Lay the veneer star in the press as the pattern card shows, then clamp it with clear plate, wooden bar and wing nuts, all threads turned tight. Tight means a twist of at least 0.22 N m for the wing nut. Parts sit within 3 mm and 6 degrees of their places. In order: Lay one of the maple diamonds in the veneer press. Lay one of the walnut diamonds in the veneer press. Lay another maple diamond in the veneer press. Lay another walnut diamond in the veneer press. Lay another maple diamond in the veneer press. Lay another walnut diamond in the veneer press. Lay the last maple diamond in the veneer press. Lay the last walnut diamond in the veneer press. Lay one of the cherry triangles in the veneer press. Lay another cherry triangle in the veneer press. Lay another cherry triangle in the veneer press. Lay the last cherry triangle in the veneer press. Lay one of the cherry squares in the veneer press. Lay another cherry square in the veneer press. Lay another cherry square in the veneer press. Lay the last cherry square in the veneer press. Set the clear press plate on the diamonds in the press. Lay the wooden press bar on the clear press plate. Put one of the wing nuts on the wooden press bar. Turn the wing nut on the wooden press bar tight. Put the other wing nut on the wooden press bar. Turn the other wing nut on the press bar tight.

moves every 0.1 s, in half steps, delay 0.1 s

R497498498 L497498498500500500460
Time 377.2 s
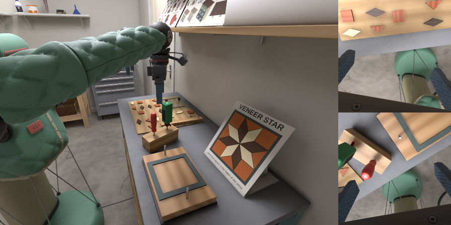C527 R492561401500600500498500400110e426525294 L439563515500600500498500400110e357540606

R489496495 L495506504500502500460
R474492488 L492518512500502500460e507536512
R450484478 L488542530500510500460e499564521
R427476470 L483564546500522500471
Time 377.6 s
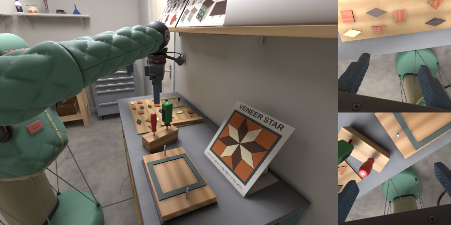C527 R488560399500600500498500400110e424525291 L438568518500600500494500400050e357547608

R409470461 L478582557501530498500
R403468459e456494450 L477584559501534498500
R400470455e451492450 L477588561500534500500
R400470455e451494450 L477590561500534500500
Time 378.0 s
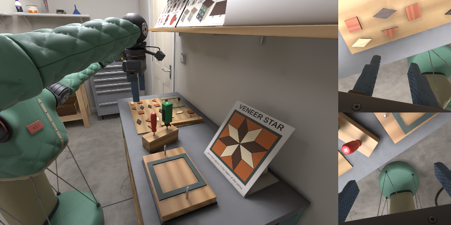C527 R471554392501600500498500400110e416524282 L434584530500600500474500403041e350563613

R403472459e454498454 L478586560502534501500
R401470458e451498454 L479590563502536501500
R399470457e449500453 L479590563500534500500
R398470456e448500455 L478590560501534498500
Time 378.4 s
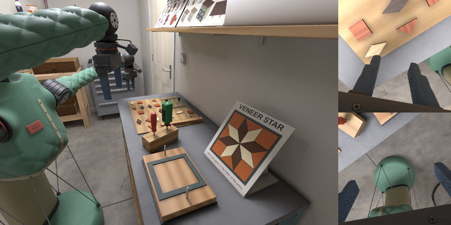C527 R451549383501600500498500400110e404522271 L430603543500600499451499413041e338584617

R398470456e449502458 L479590555503534499500
R399470457e448504459 L480590549503534499500
R404470457e448504462 L486578536500526500500
R407472459e449506465 L491556521500518500500e471516493
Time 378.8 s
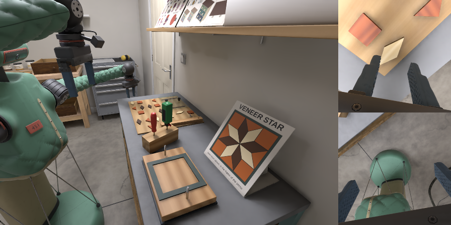C527 R430543375501600500498500400110e392522261 L426623554500600500431500427041e324603616

R420476465e458504473 L496530509e486492500
R442482475e472504480 L497510501503504499500
R468488484
L499496497500500500500
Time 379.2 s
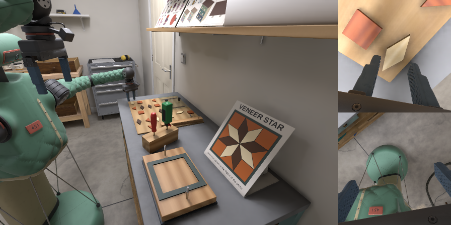C527 R415539369500600500498500400110e382523254 L425629556500600500427500432041e319606615

R497498498
L498496499
hold
hold
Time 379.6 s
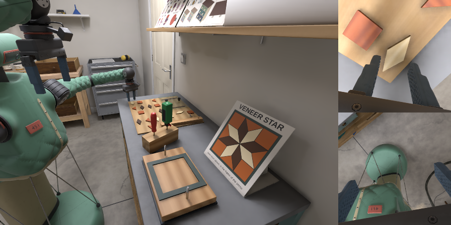C527 R415539369500600500498500400110e381523254 L426629556500600500427500432041e319605615

R495498497
R494496494 L497494498
R494496494 L495494497
hold
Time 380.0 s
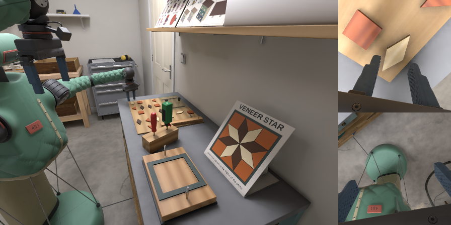C527 R415539368500600500498500400110e381523254 L425629556500600500427500432041e319606615

L498496496
hold
L498496499
L500500500
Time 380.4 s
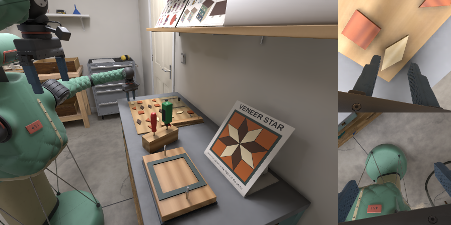C527 R415539368500600500498500400110e381523254 L425629556500600500427500432041e319605615

L500508500
L500516500e502484501
L500524500e492476505
L500524500e495474504
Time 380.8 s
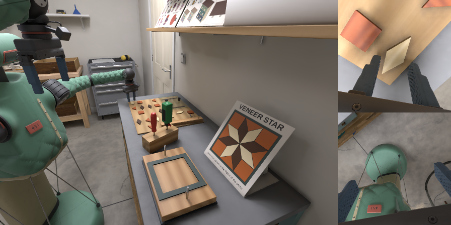C527 R415539368500600500498500400110e381523254 L426631556500600500427500432041e319605615

L499518497e498482503
L499508497
hold
hold
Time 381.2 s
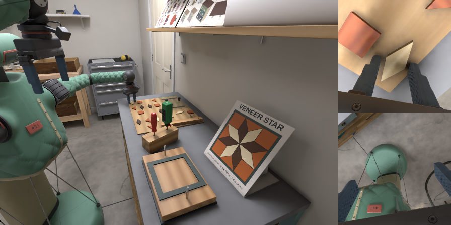C527 R415539368500600500498500400110e381523254 L426635556500600500427500432041e317602616

hold
L497496498500500500460
hold
hold
hold
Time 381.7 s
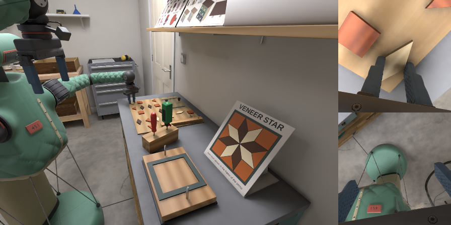C527 R415539368500600500498500400110e381523254 L426635556500600500427500432028e317602616

L498494499
L499478497
L505460492
L524446473
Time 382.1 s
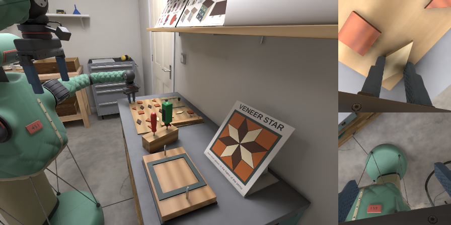C527 R415539368500600500498500400110e381523254 L426633556500600500427500432028e317601616

L547444452
L565452435500502500500
L574466426500506500500
L576480423500508500500
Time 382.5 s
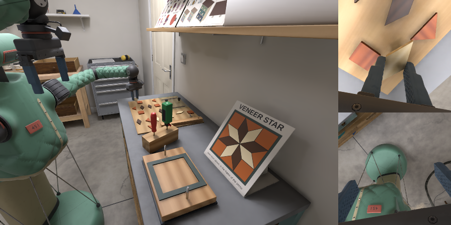C527 R415539368500600500498500400110e381523254 L437623546499600500426500432028e332589617

L577484421499506497500
L580488420499506497500e621412471
L580488420499508497500
L579486422498508499500
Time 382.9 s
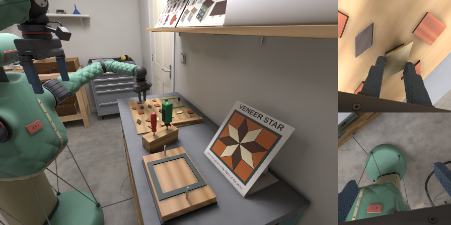C527 R415539368500600500498500400110e381523254 L456620528500600500422500437028e362567611

L577488424500506500500
L579488422501506498500e610436447
L579488422499508497500e607442440
L577488424498508499500e606454435
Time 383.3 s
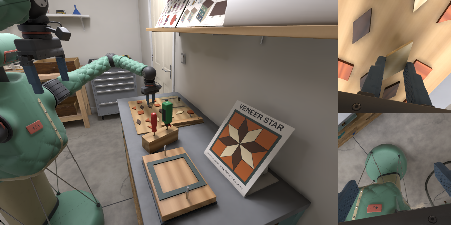C527 R415539368500600500498500400110e381523254 L471619514499600501420500440028e379557604

L579488422498506499500e603460433
L578488419499506497500e601464427
L578488419501508498500e599470423
L576490418500508500500e596478421
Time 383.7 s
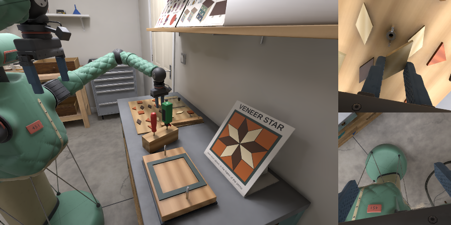C527 R415539368500600500498500400110e380523254 L488617497500600500417500444028e399548591

L576490418498508499500e591482418
L573488419499506497500e585484416
L572490418501506498500e584490414
L570490417501506498500e581494411
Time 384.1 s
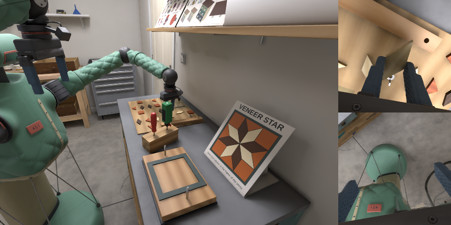C527 R415539368500600500498500400110e380523254 L504616480499600500414500449028e417543574

L568492416498508499500e577500409
L567492414498508499500e572502406
L563492412499506497500e570504402
L563492410499506497500e568508398
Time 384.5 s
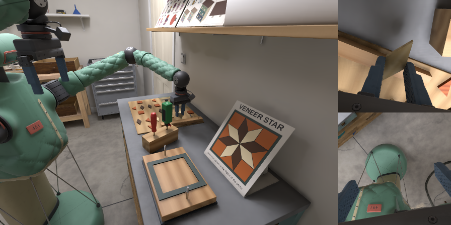C527 R415539368500600500498500400110e380523254 L519615462499600500412499453028e432541557

L558494409501508498500e564512396
L552498408501508498500e560516396
L547496402498506499500e555516393
L536498399498506499500e548518395
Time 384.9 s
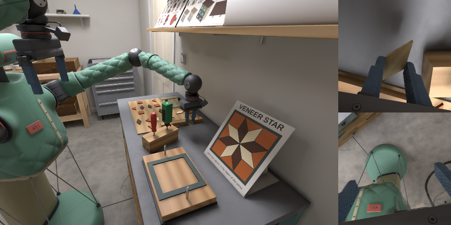C527 R415539367500600500498500400110e380523254 L531614442500600501409500458028e444542536

L525500397499508497500e544518395
L510500395501508498500e537516398
L494498391500506500500e531516403
L476500397498506499500e524514418
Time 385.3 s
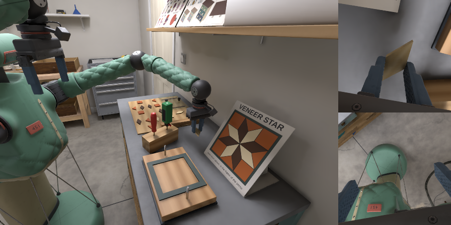C527 R415539367500600500498500400110e380523254 L536615419500600501407500463028e452543516

L460500399498506499500e518512428
L447500409e513506435
L434498410e510500440
L426498419e506498449
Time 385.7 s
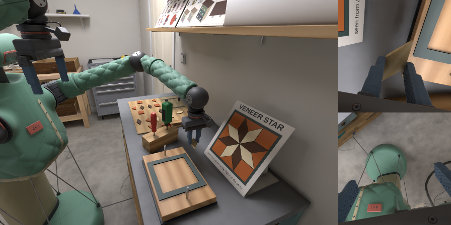C527 R415539367500600500498500400110e380522254 L525615396500600500406500466028e455542500

L423502424e506500454
L421512430e508506455
L429520440e507510459
L449528460
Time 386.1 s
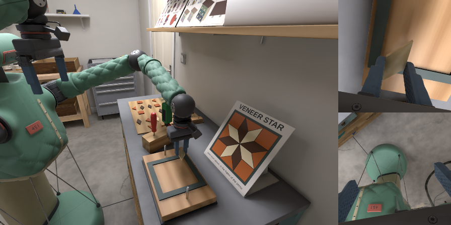C527 R414539367500600500498500400110e380522254 L511617382500600500406500466028e455540495

L476528482
L491516496
hold
hold
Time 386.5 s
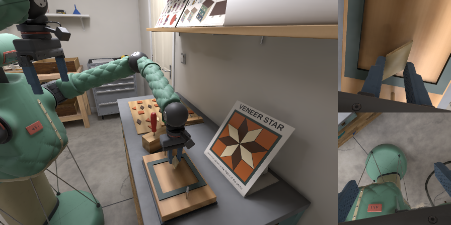C527 R415539368500600500498500400110e381522254 L507623378500600500406500465028e456542492

L497496501
hold
hold
L500498504
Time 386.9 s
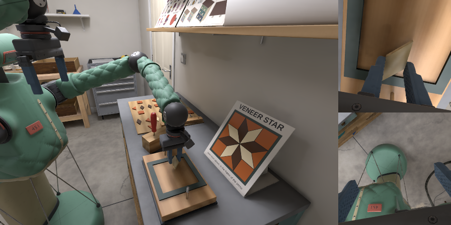C527 R414539367500600500498500400110e380522254 L507622378500600500406500466028e456542491

L500498507
L498498506
hold
hold
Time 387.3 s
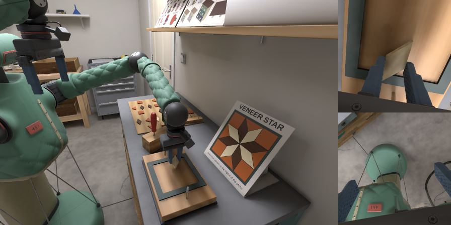C527 R415539368500600500498500400110e381522254 L507623378500600500406500466028e456542492

hold
L497508501
L496516502
L496518502
L498512503
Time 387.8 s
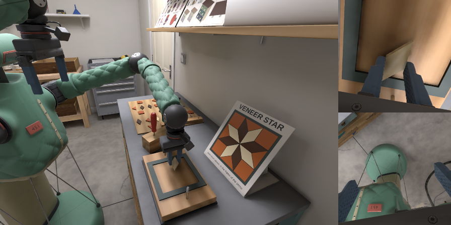C527 R415539367500600500498500400110e381522254 L506625378500600500406500466028e456543492

L496508502
L496506502e504510486
L498504503
L500502504
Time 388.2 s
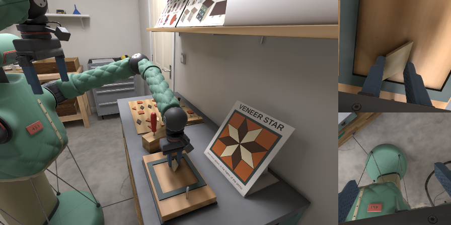C527 R415539368500600500498500400110e381522254 L506628378500600500406500466028e456544492

L500502504
hold
hold
hold
L497498501500500500513
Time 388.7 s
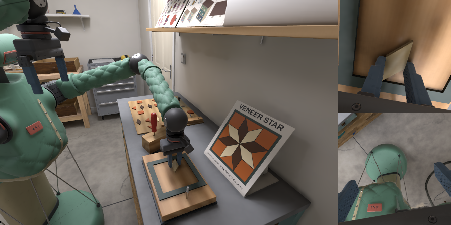C527 R415539368500600500498500400110e381522254 L507629379500600500406500466028e456544492

hold
hold
hold
L498488503
L498472503
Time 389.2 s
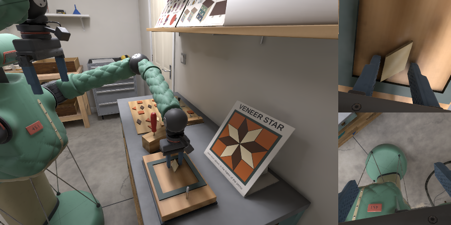C527 R415539367500600500498500400110e381522254 L507629379500600500406500466041e456544492

L510454514
L533442533e497492508
L556452553e499498513
L571474567e503514518
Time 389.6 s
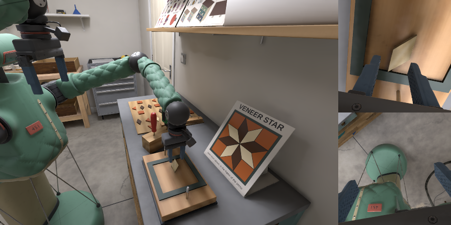C527 R414539367500600500498500400110e381522254 L511619383500600500406500465041e455541496

L575496576e508530522
L573502582e507530523
L564502589e504528531
L551500595e501526539
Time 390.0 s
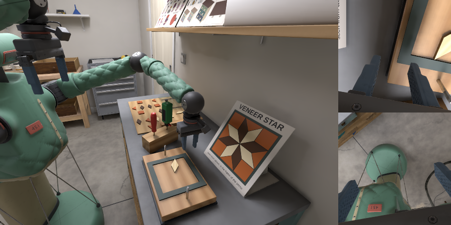C527 R415539368500600500498500400110e381522254 L526619397499600500406499466041e455543501

L541500607e496520550
L525502609e492518557
L511500609e487514565
L499498613e481510574
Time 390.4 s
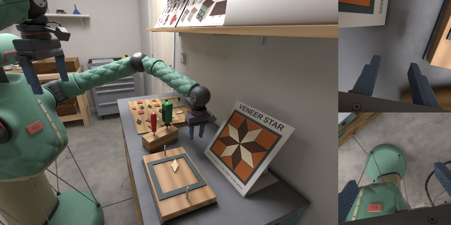C527 R414539368500600500498500400110e380523254 L534620417500600500406500466041e453545514

L485498609e476508578
L472498610e470508583
L462498604500496500500e467506581
L455498604500492500500e462504582
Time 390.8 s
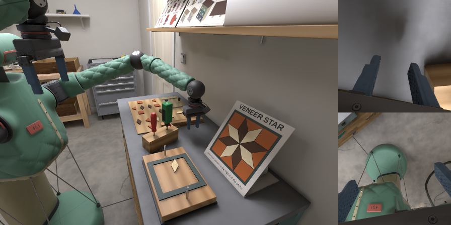C527 R415539368500600500498500400110e380523254 L532620440500600500406500466041e447545533

L451496599500488500500e458504580
L448496600500488500500e454506580
L444500599502488501500e449506579
L441500600502488501500e448510578
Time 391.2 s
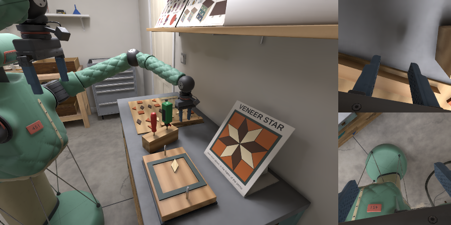C527 R414539368500600500498500400110e380523254 L521620464501600500409500458041e432544557

L441498595500488500500e445510574
L440500594499488502500e441512574
L437498590499490502500e439514570
L434500591502490501500e433516571
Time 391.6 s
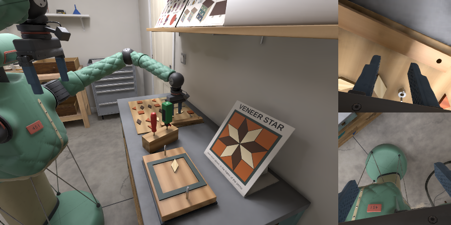C527 R414539368500600500498500400110e380523254 L511620482501600500413500451041e422545571

L433500590502488501500e434520567
L431500589502488501500e429524566
L429500588500488500500e423526565
L430500583500488500500e424528558
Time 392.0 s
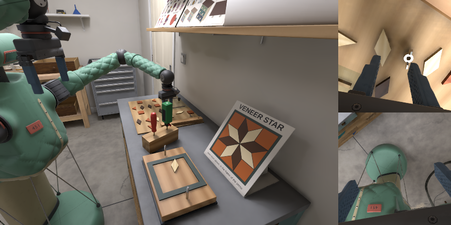C527 R415539368500600500498500400110e380523254 L497621501501600500417501444041e405549587

L428500587499488502500e421532556
L427500584501488503500
L425502583502488501500
L425502583500488500500
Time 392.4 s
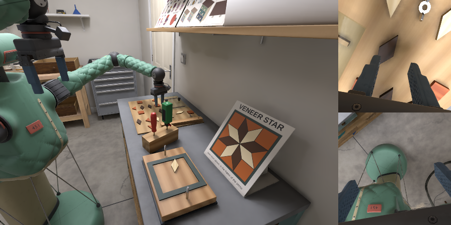C527 R414539368500600500498500400110e380523254 L482622519500600500422500437041e385556601

L428508580500490500500
L430518576502490501500
L444524561502492501500
L467526536502494501500
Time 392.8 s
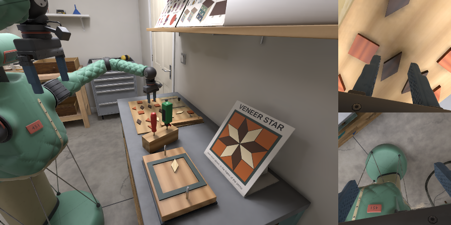C527 R414539368500600500498500400110e380523254 L467624536501600500428500431041e365568611

L483522515
hold
hold
L498496499
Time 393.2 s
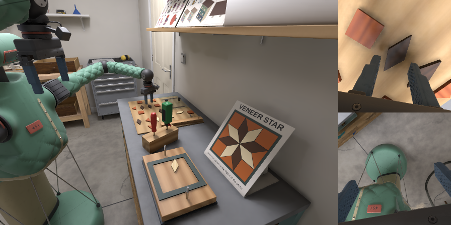C527 R415539368500600500497500400110e380523253 L463629542500600500429500429041e359573613

hold
hold
hold
L498496496
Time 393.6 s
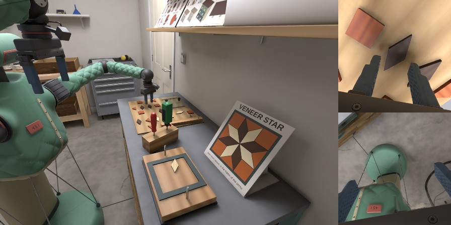C527 R414539368500600500498500400110e381523254 L463629542500600501429500429041e358573613

hold
L498496496
hold
hold
L498502499
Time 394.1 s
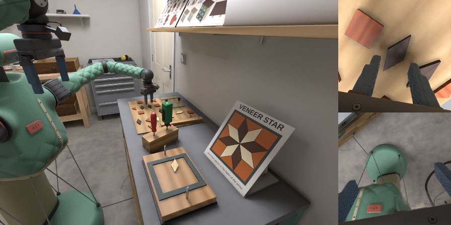C527 R415539368500600500498500400110e380523254 L463629541500600501429500429041e359573613

L498510499e509490497
L498520499
L499522497
L497520498
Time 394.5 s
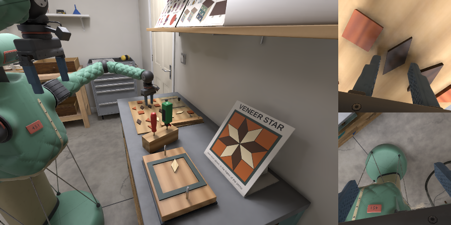C527 R415539368500600500498500400110e380523254 L463632541500600501429500429041e359572613

L497512498
L498504499
hold
hold
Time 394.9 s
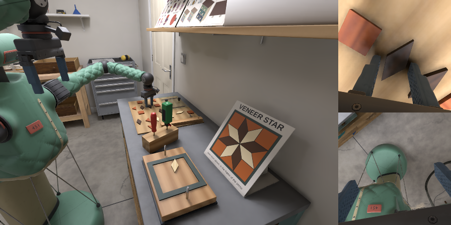C527 R415539368500600500498500400110e380523254 L463635541500600501429500429041e359573613

hold
L497496498498500499460
hold
L498498499500500500500
hold
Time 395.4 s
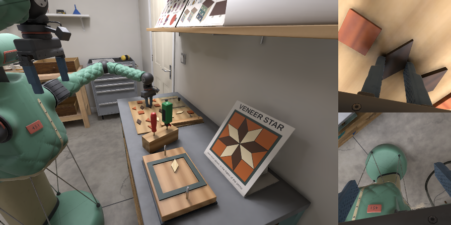C527 R414539368500600500498500400110e380523254 L463635541500600500429500429028e359573613

hold
hold
L498488496
L498472496
L506450487
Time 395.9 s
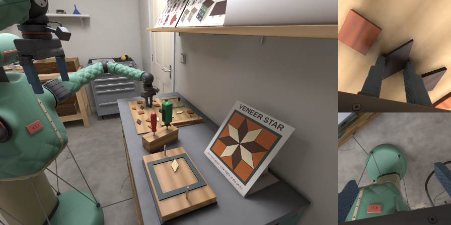C527 R415539368500600500498500400110e380523254 L463634541500600500429500429028e359573613

L520430472
L537426453e567444474
L552442434e585434464
L562458421e601436453
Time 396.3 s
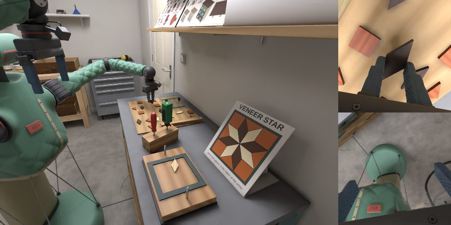C527 R414539368500600500497500400110e380523254 L468621534500600500429500429028e365567611

L566474416500498500500e602442449
L567484414e603450443
L564488415498496499500e602458437
L566488416498494499500e596460436
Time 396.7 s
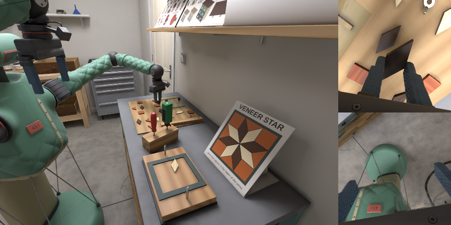C527 R415539368500600500498500400110e381523254 L483617517499600500430500428028e385554600

L567486414499494497500e599464428
L568488413501494498500e596468424
L567488414500494500500e593474422
L568488413498494499500e590480420
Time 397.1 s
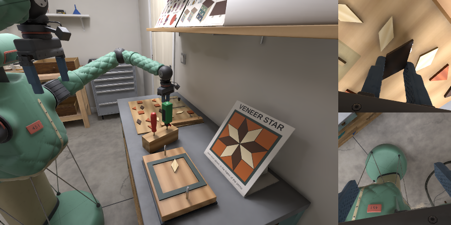C527 R415539368500600500498500400110e380523254 L499615497499600500434500425028e408545583

L567488414499494497500e587484416
L568488413501494498500e582484413
L568488416501494498500e580490409
L567486417498494499500e574494410
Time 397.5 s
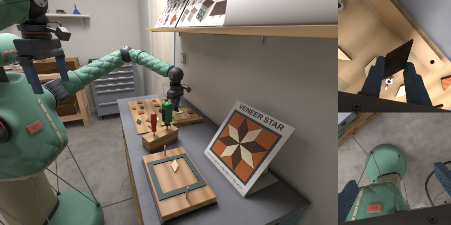C527 R415539368500600500498500400110e380523254 L512613481499600501437500422028e420541570

L567488414498494499500e573496404
L567488414499494497500
L567488414501494498500
L568488416501494498500
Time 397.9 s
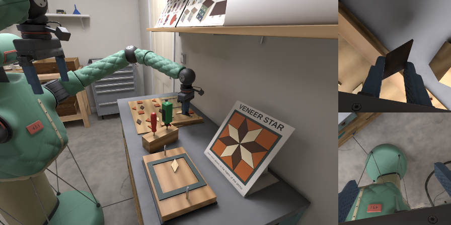C527 R415539368500600500498500400110e380523254 L527611463500600500441500420028e434539552

L566488416499494497500e559510393
L559486412498494499500e554510390
L547488409498494499500e551514390
L528490401501494498500e544514395
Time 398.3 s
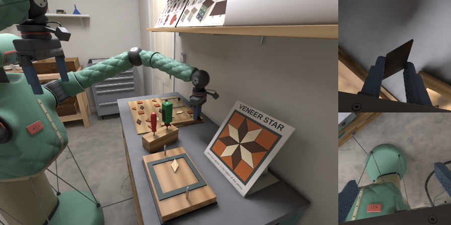C527 R415539367500600500498500400110e380523254 L540609444499600500444500417028e445540531

L504494398501494498500e534512406
L479496399498494499500e524506422
L459500400498494499500e517502433
L447500409498494499500e513498442
